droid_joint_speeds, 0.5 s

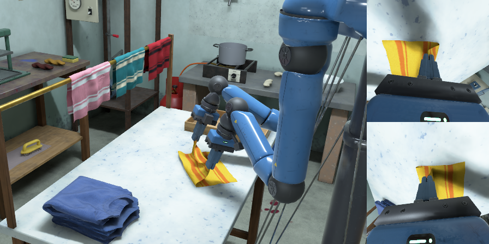R joints -8 -1 120 10 -101 -115, 463 -125 80, 27 21 -94, -76 -56 -34, 2. L joints -45 -9 127 -18 -109 -14, 343 47 75, 30 12 -95, 74 60 31, 2. Torso joints 670. Base. Camera -15 1239 759, 33 -86 -39, -92 -38 5

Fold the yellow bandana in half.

[0.11, -0.23, -0.01, 0.01, 0.20, -0.14, 1.00, -0.11, -0.06, -0.13, 0.15, 0.12, 0.17, 0.99, 0.000, 0.000, 0.000, 0.000]
